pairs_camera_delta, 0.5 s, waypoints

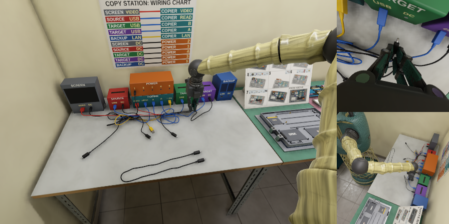R 133 -33 919, -1 72 69, 99 -9 11, 11. Base. Head -18 40. Camera 1413, 0 -77 -64

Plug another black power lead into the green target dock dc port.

position x=+0 y=-5 z=+8 rotation rx=+0.1 ry=+0.1 rz=-0.1 grip=-6 | base forward=+0 left=+0 turn_left=+0.0
